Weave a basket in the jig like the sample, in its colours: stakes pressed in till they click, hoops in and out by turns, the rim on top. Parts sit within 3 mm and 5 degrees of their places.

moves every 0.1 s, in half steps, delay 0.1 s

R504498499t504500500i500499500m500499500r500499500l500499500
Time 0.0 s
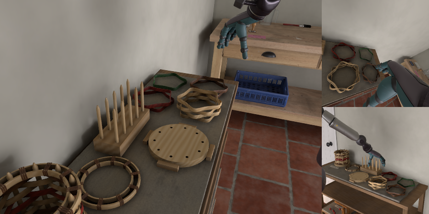C532 R563572456500600500451500587096t515488623i521606624m504606625r487607622l472604602e615469371

Rt506513502m500485501r500490501l500489505
Rt503523503i501485504m500482501r499482503l497485507
Rt501532502i501482504m499486502r497482502l496484506
Rt500528499i501482503m499483498r497482501l497484504
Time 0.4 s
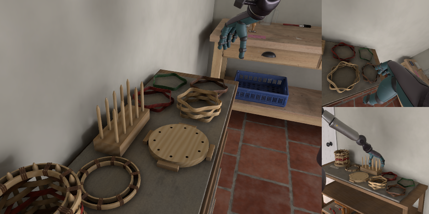C532 R563572456500600500451500587066t519510626i522593628m504590627r486590624l469590609e615469371

R502500498i500486501m500483497r499482499l498484503
Ri499488500m501483497r501483498l501484501
Ri499490499m501484495r502483497l503485500
Ri499493499m501484494r502484495l505486499
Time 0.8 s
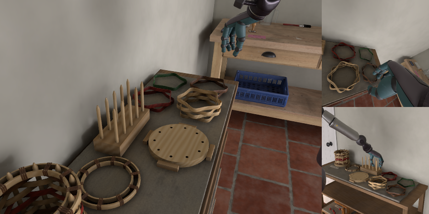C532 R563572456500600500451500587032t520527624i522577629m504571624r485570623l468571611e615469371

Ri500494499m501485493r502484494l505486497
Ri500494498m501486492r502485493l505487497
Rm500487491r502486492l505487495
Ri500496498m500488490r502487491l505488494
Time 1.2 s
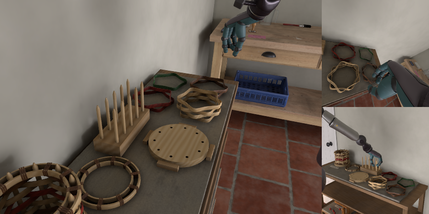C532 R563572456500600500451500587017t520528624i521568626m505551614r488550615l475553608e615469371

Rm501489489r502488490l505488493
Ri500499500m501490489r502489489l505489492
Rm500491488r501490489l505489492
Rm500492488r501491488l504492493
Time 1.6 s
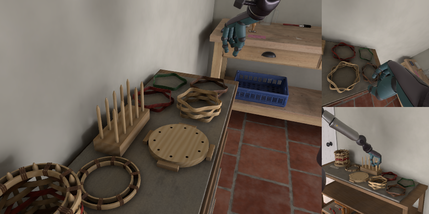C532 R563572456500600500451500587008t520528624i521566626m506535598r491532600l480536598e615469371

R504496497m500494489r501493489l503495494
R506496497m500497492r501496491
Rm500500494r500498493l502499496
Rm500501495r500499494l502499496
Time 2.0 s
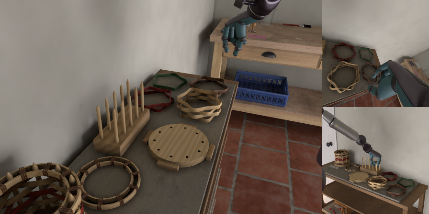C532 R563572455500600500451500587005t520528624i521566626m506530587r492526589l481531592e615469370

Rm500501495r500500494l503500496
Rm500502495r500501495l503500496
Rm500502496r500501495l502500496
Rm500502496r499501495l502500496 B500500501
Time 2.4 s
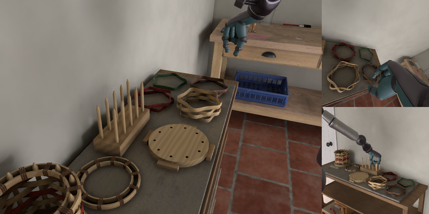C532 R563572455500600500451500587006t520528624i521566626m506532580r492527582l482529586e615469370

Rm500502496r499501495l502500495 B500498507
Rm500502496r499501495l502500495 B501496518
Rr500502495l502500495 B501493532
Rr500502496l502500495 B502491543
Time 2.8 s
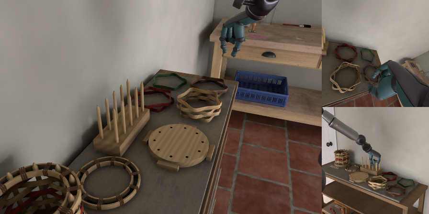C532 R559572452500600500446500584008t520528624i521566626m506535574r491528574l482529580e615469370

Rr500502496l502500495 B502488553
Rr499503496l502500495 B503486561
Rr499503496l502501495 B503485569
Rl502501495 B503484574
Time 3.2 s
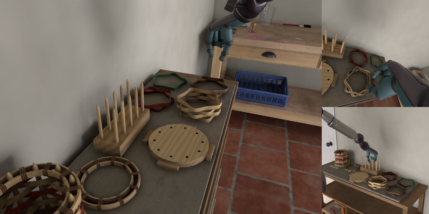C532 R547571442500600500434500575008t520528624i521566626m506535574r491531569l482529575e615469369

Rl501501496 B503483576
Rl501501496 B504483576
Rl501501496 B504484575
Rl501502496 B503485572
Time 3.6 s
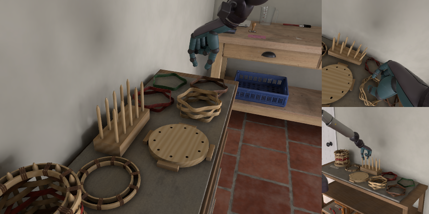C532 R533571423500600500419500558008t520528624i521566626m506535574r491533567l481530570e616469368

Rl501502496 B503486566
Rl501502496 B503487558
Rl501502496 B502489548
Rl501502496 B501492538
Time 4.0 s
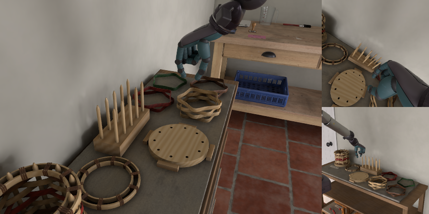C532 R524572405500600500409500542008t520528624i521566626m506535574r491533567l481532565e616469366

Rl500502496 B501494527
B501497514
hold
hold
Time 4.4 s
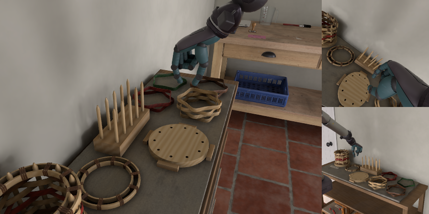C532 R522572398500600500406500535008t520528624i521566626m506535574r491533567l480534561e616469366

hold
hold
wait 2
Re504506499
Re508512499
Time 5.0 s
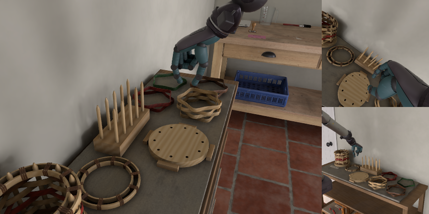C532 R522572398500600500407500535008t520528624i521566626m506535574r491533567l480534560e616469366

Re514518498
R502496502e516520498
Re520526499
Re522530499
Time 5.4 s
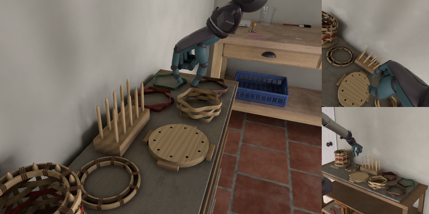C532 R522572398500600500407500536008t520528624i521566626m506535574r491533567l480534560e618471366

Re524534499
R504496499e526538499
Re526542501
Re527546503
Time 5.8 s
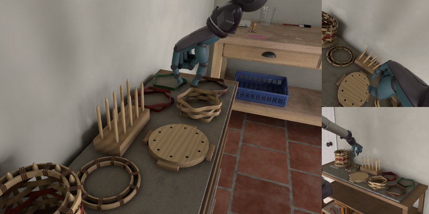C532 R522571398500600500407500536008t520528624i521566626m506535574r491533567l480534560e622477366

Re525548503
Re523548503
Re520548501
R502498502e520548501
